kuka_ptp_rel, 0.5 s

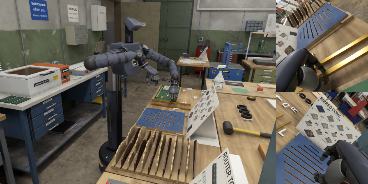R joints 82 86 -71 134 77 -66 34, 426 -291 271, 0 0 -100, 96 29 0, 19, tips 15 23 125, 15 71 125, 6 44 74, -10 40 66, -21 39 59. L joints 58 41 -84 105 72 -42 -15, 455 43 38, 2 -6 -100, -27 96 -6, 1, tips 15 -35 124, 16 -57 125, 7 -44 69, -9 -40 61, -21 -40 55. Torso joints 781. Base. Camera 961 -1477 653, -46 83 -32, 87 49 2

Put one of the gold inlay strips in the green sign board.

R: PTP_REL {A1 -0.05, A2 -0.01, A3 -0.04, A4 -0.17, A5 0.04, A6 0.09, A7 -0.15}
R: GRIP(19.6)
L: PTP_REL {A1 1.90, A2 10.40, A3 1.90, A4 6.30, A5 22.20, A6 -7.64, A7 -29.60}
L: GRIP(0.4)
L: SET_middle({middle_x -0.1, middle_y -0.3, middle_z -4.5})
L: SET_ring({ring_x -0.9, ring_y -0.9, ring_z -3.0})
L: SET_little({little_x -0.4, little_y -0.8, little_z -1.5})
